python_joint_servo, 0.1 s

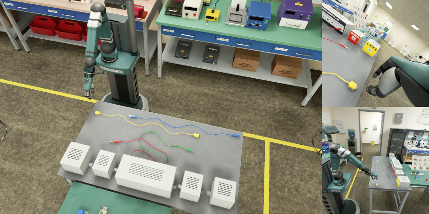R joints -6 -1 136 0 10, 508 70 996, 14 12 -98, 99 -3 14, 15, tips 15 26 125, 15 68 125, 6 44 75. Torso joints 581. Base. Camera 1465 878 2369, -58 -18 -79, -30 95 0
arm.servo_j([-0.110, -0.024, 2.369, 0.007, 0.169])
arm.gripper.move(0.015)
arm.move_thumb(0.015, 0.026, 0.125)
arm.move_index(0.015, 0.068, 0.125)
arm.move_middle(0.006, 0.044, 0.075)
torso.move(0.581)
base.move(0.000, 0.000, 0.000)

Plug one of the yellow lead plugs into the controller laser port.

arm.servo_j([-0.108, -0.023, 2.368, 0.007, 0.168])
arm.move_thumb(0.015, 0.025, 0.125)
arm.move_index(0.015, 0.068, 0.126)
base.move(0.000, 0.000, 0.023)
